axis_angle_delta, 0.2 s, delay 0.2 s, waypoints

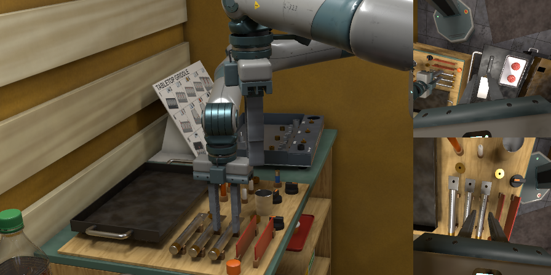R 586 29 918, 0 0 -100, -92 38 0, 36. L 542 330 1198, 0 0 -100, 0 100 0, 28. Base. Camera 629 1234 1528, -1 -95 -31, -100 3 -6

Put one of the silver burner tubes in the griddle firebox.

right position: 0.1 0.0 -1.9; rotation: 0.00 -0.49 -0.87 0.4
left position: 0.0 0.0 0.0; rotation: -0.91 0.40 0.12 0.3
base: 0.0 0.0 0.1
